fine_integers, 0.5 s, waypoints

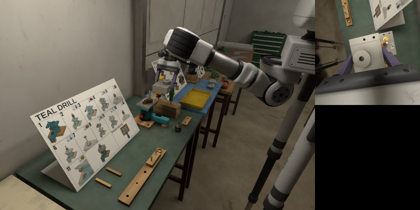R 700 -61 234, -3 44 -90, 100 5 -1, 80. Base. Camera 302 756 593, 41 -78 -47, -87 -49 5
69982,-6140,23365,-19169,-20036,-4372,7995,0,0,0

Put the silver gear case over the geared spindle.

77770,-2956,22815,-19128,-20076,-4489,6994,-3,4,-1
